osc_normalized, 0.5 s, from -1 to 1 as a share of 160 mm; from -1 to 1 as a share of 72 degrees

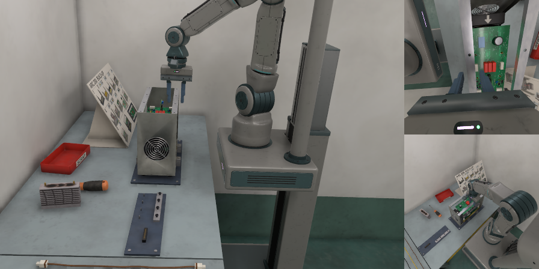R 341 -38 250, 0 1 -100, 100 0 0, 36. Base. Camera 320 1250 639, -6 -92 -38, -100 4 6

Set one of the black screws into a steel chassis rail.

[0.008, 0.030, 0.163, 0.000, 0.000, -0.042, 0.34, 0.000, 0.000, 0.000]
